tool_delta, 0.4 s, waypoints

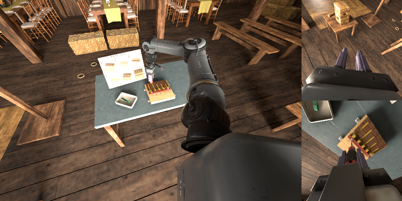R 3 601 682, 0 100 0, 29 0 96, 31. L -341 552 -734, -71 61 35, 45 0 89, 30. Head -81 53. Camera 819, 0 80 60, 100 0 0

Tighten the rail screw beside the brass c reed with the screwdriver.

R496495500500500395469 L501500500500500500500
